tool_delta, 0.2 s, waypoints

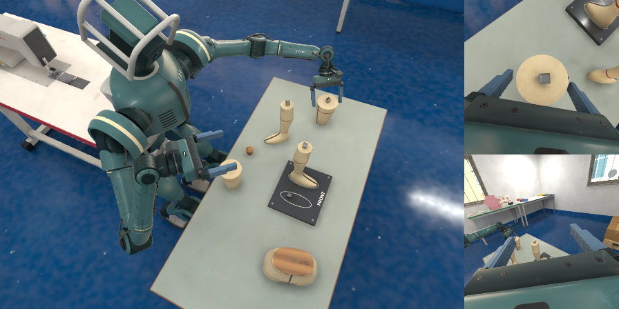R -60 668 443, 95 7 31, 32 -10 -94, 110. L 363 1044 932, 8 84 -54, -99 1 -15, 110. Base. Camera 1175, -5 84 54, 100 6 0

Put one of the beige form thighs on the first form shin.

R500500500 L499501531499500501500 B500500500
